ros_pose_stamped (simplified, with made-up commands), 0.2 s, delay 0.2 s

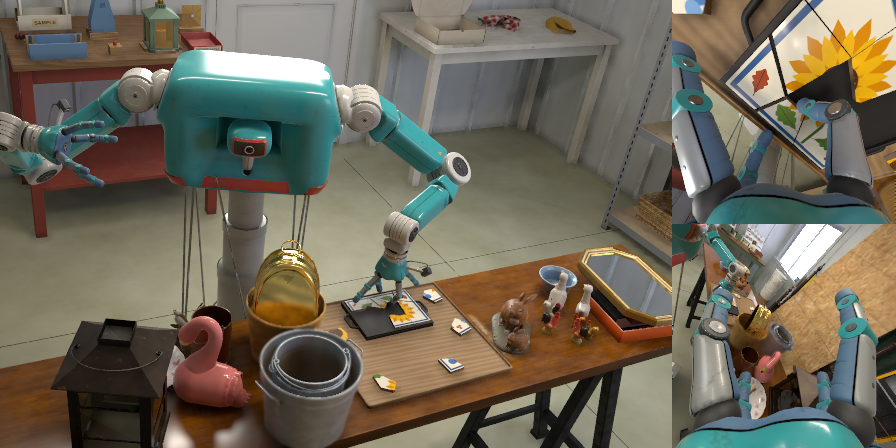R 352 -310 439, 20 98 -7, 98 -20 -5, 126, tips 0 -73 123, 72 0 123, 0 72 123, -72 0 123. L 235 384 31, -5 -3 -100, 88 47 -6, 42, tips 0 28 124, 96 0 109, 0 -28 123, -96 0 108. Base. Camera 1856 43 1215, -85 10 -51, 5 99 11
right_pose: {position: {x: 0.3516, y: -0.3102, z: 0.4387}, orientation: {x: -0.578, y: -0.449, z: -0.518, w: 0.444}}
right_gripper: {position: 0.1261}
right_thumb: {thumb_x: 0.0000, thumb_y: -0.0726, thumb_z: 0.1232}
right_index: {index_x: 0.0724, index_y: 0.0000, index_z: 0.1233}
right_middle: {middle_x: 0.0000, middle_y: 0.0724, middle_z: 0.1233}
right_ring: {ring_x: -0.0724, ring_y: 0.0000, ring_z: 0.1233}
left_pose: {position: {x: 0.2351, y: 0.3835, z: 0.0306}, orientation: {x: -0.516, y: -0.856, z: 0.026, w: 0.016}}
left_gripper: {position: 0.0424}
left_thumb: {thumb_x: 0.0000, thumb_y: 0.0279, thumb_z: 0.1235}
left_index: {index_x: 0.0959, index_y: 0.0000, index_z: 0.1086}
left_middle: {middle_x: 0.0000, middle_y: -0.0279, middle_z: 0.1233}
left_ring: {ring_x: -0.0960, ring_y: 0.0000, ring_z: 0.1085}
base: {forward: 0.0000, left: 0.0000, turn_left: 0.000}

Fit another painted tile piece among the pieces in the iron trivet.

right_pose: {position: {x: 0.3517, y: -0.3103, z: 0.4387}, orientation: {x: -0.578, y: -0.449, z: -0.518, w: 0.444}}
left_pose: {position: {x: 0.2356, y: 0.3833, z: 0.0430}, orientation: {x: -0.516, y: -0.856, z: 0.026, w: 0.016}}
left_gripper: {position: 0.0425}
left_thumb: {thumb_x: 0.0000, thumb_y: 0.0277, thumb_z: 0.1235}
left_index: {index_x: 0.0953, index_y: 0.0000, index_z: 0.1089}
left_middle: {middle_x: 0.0000, middle_y: -0.0276, middle_z: 0.1232}
left_ring: {ring_x: -0.0961, ring_y: 0.0000, ring_z: 0.1084}
